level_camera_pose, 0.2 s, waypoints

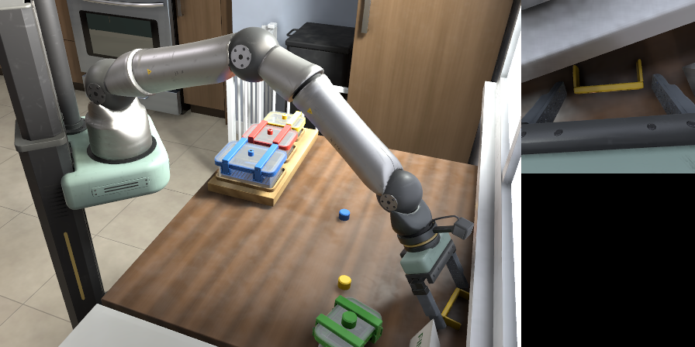R 343 669 610, 46 82 -35, -61 0 -80, 108. Base. Camera 686, 0 55 84, 100 -1 0
R586667403546582465439500420108 B500500500

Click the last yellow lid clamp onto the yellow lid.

R586667403546582465440500420073
